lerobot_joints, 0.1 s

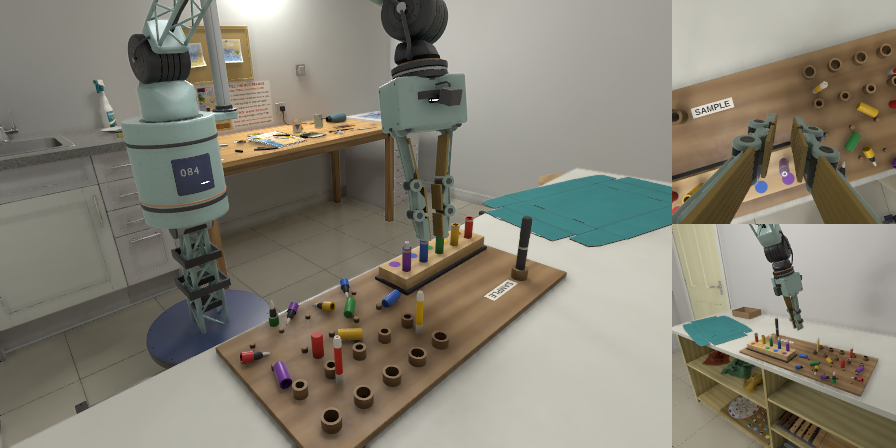R joints -7 54 82 -14 33 42, 1012 77 163, 22 -10 -97, -41 -91 0, 21. Torso joints 227. Base. Camera 1399 -447 440, -72 58 -39, 64 76 -5
{"j1.pos": -7.0, "j2.pos": 54.3, "j3.pos": 81.6, "j4.pos": -13.7, "j5.pos": 32.6, "j6.pos": 41.8, "grip.pos": 12, "t1.pos": 227.5, "forward.pos": 0.0, "left.pos": 0.0, "turn_left.pos": 0.0}

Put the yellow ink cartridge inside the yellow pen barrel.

{"j1.pos": -3.9, "j2.pos": 56.4, "j3.pos": 78.3, "j4.pos": -13.2, "j5.pos": 32.8, "j6.pos": 38.4, "grip.pos": 12, "t1.pos": 227.4, "forward.pos": 0.0, "left.pos": -0.1, "turn_left.pos": 0.0}
